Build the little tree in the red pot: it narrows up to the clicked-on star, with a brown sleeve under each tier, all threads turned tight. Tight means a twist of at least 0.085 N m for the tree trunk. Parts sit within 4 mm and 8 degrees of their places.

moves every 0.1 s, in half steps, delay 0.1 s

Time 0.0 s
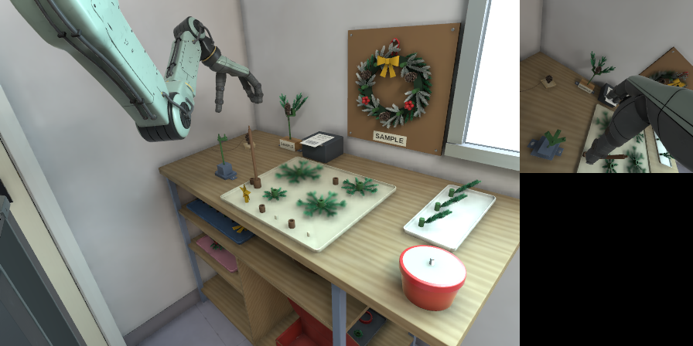C526 R474562512500600500584500554115t519487648i527625649m505626650r484626645e444542415

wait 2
Ri501500500m501500500r500488501
Ri502500500m502500500r500451492
Ri503500500m502500500r502430465
Rm502500500r503441438
Rr504473445
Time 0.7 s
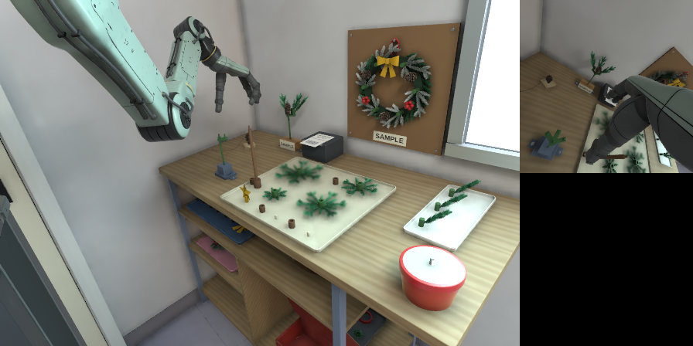C526 R474562512500600500584500554115t519487648i530625649m507626650r484563624e444542415

hold
Rr500500491
hold
hold
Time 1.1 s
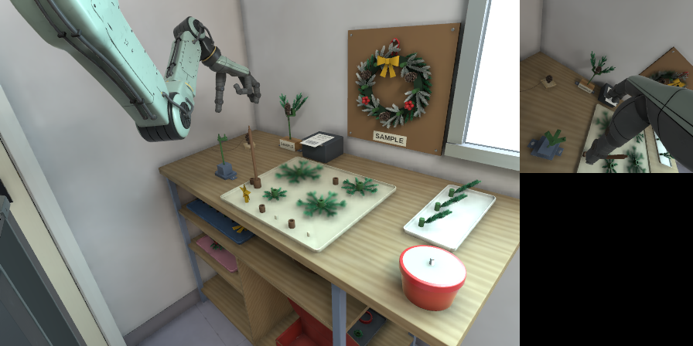C526 R474562512500600500584500554115t519487647i530625649m508626650r487549580e444542415

R500502500e500494497
Re499486492
Re499478489
Re499476489
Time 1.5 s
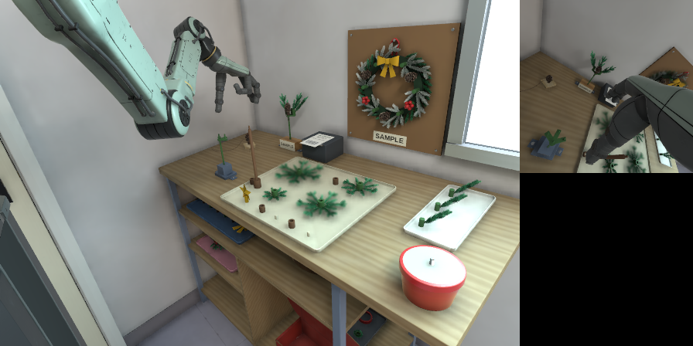C526 R474562512500600500584500554115t519487647i530625649m508626650r487549580e444540414

Re499474489
Re499474489
R500500500e499476489
Re499482492
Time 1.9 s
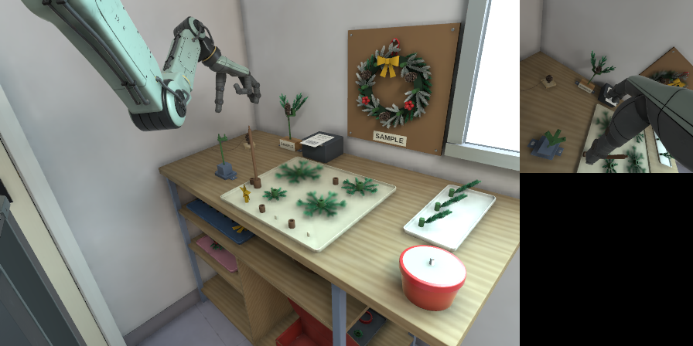C526 R474562512500600500584500554115t519487647i530625649m508626650r487549580e444535412

R501498498
Re500494497
R500498500
hold
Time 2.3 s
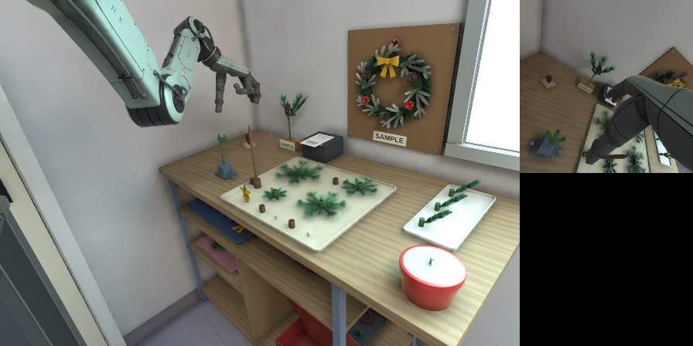C526 R474562512500600500584500554115t519487647i530625649m508626650r487549580e444532411

hold
hold
R508494483503502503500t500503501i500494501m500497500
R516490464507502503500t500507501i500491501m500493500
R524490445511504506500t500510501i500489500m500490500
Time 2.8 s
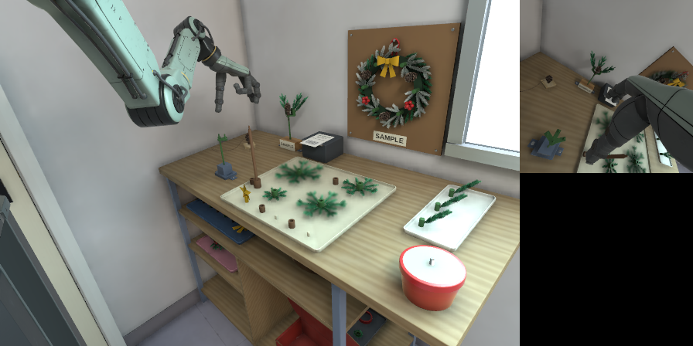C526 R475561511499600501584500554115t519487648i530623650m508625650r487549580e444532410

R529488431512506507500t500510500i500490500m500489500
R532488425512506507500t500510500i500490500m500489500
R532492425512506507500t500510500i500490500m500489500
R532496425512506510500t500511500i500489500m500489500
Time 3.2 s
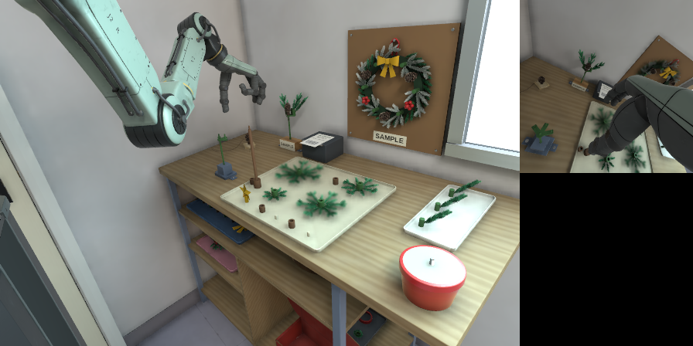C526 R480559498495599510586499551091t520500649i530609650m508612650r487549580e446540396

R533502427512506510500t500511500i500489500m500489500
R531516430512506507500t500511500i500489500m500489500
R527534434511506506500t500510500i500489500m500489500
R523550446509504505500t500510500i500489500m500489500
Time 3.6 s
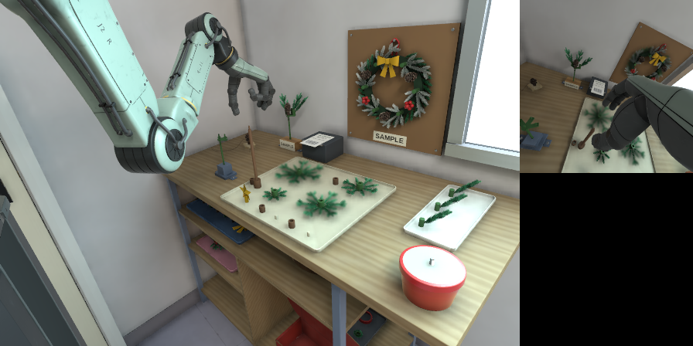C526 R487560482489597521588500547064t520514649i530595650m508598650r487549580e447546380

R519560457507504503500t500509500i500495500m500490500
R516568464506504502500t500509500i500496500m500495500
R514572470506502502500t500503500m500496500
R510572475506502502500t500503500
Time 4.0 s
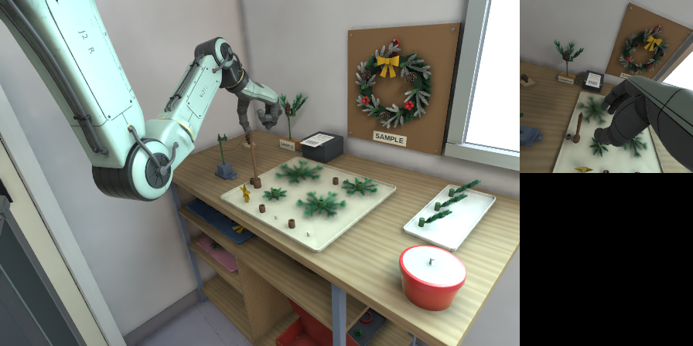C526 R491572472487595527590500544041t520525649i530586650m508586650r487549580e443549365

R508574478504502501500t500503499i500497499m500497499r500500499
R508576481504502501500t500501500i501500500m501500500r500499500
R507576485503502503500t500501500
R504576488504502501500i500501500m500501500
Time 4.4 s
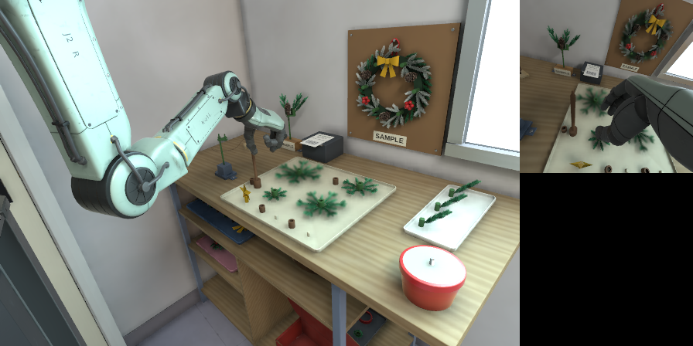C526 R493589467485594531590500543035t520529648i530583650m508583649r487548579e440550356

R503576493504502501500
R497572503r500501500
R492566517503502500500
R486546527
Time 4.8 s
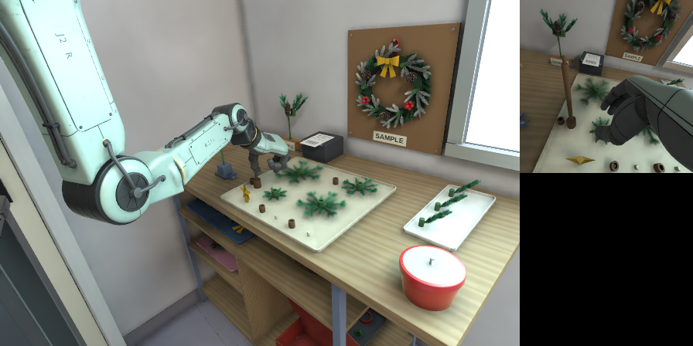C526 R494605466484593533591500542036t520528649i531584650m508584649r487548580e439550354

R486526530
R491510518
hold
R500498500
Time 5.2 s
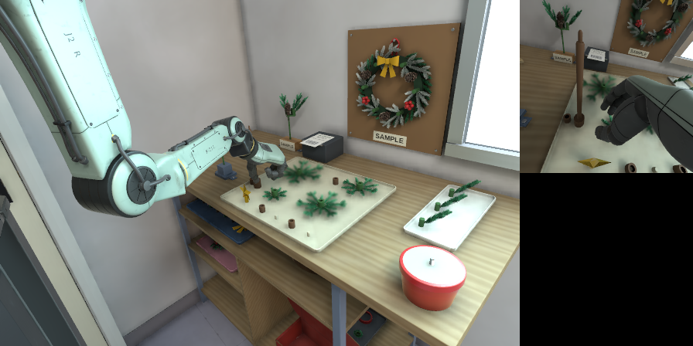C526 R491612471485593534591500542036t520529649i530584650m508584649r487549580e440550357

hold
hold
R494502511
R487506523
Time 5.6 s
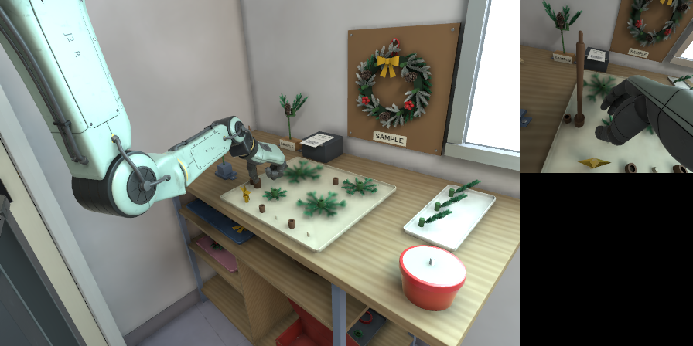C526 R491612471485593534591499542036t520529649i530584650m508584649r487549580e440550357

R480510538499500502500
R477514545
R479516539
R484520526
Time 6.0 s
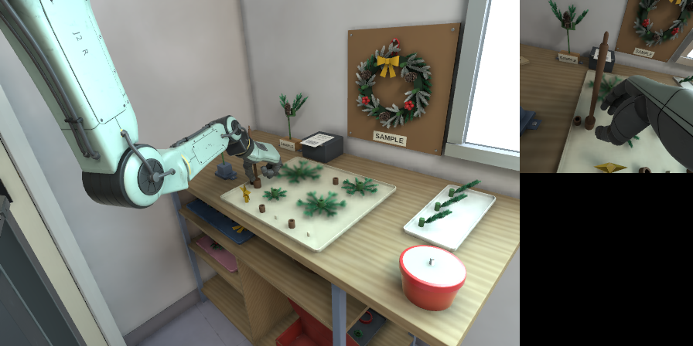C526 R487614479484593534591500542036t520529649i530584650m508584649r487549580e442549363

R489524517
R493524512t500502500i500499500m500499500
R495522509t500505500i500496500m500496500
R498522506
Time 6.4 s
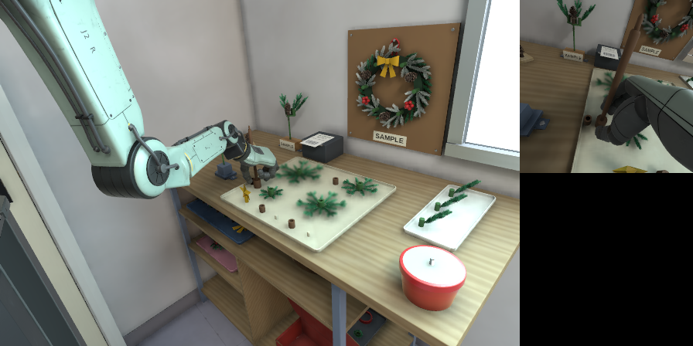C526 R485619484484593534591500542035t520529649i530584650m508584649r487549580e443549368

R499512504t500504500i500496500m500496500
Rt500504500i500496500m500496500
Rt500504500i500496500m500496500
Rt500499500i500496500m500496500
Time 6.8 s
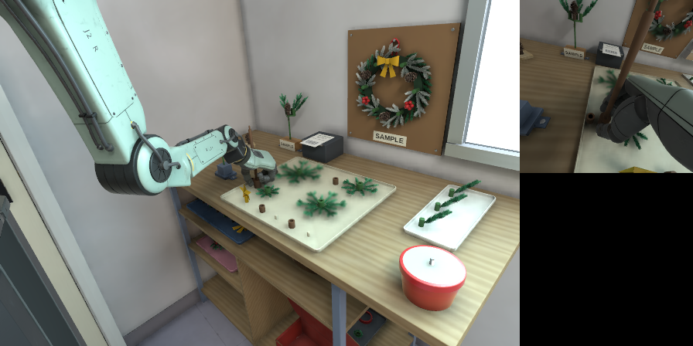C526 R484622485484593533591500542026t520534649i530578650m508579649r487549580e443549369

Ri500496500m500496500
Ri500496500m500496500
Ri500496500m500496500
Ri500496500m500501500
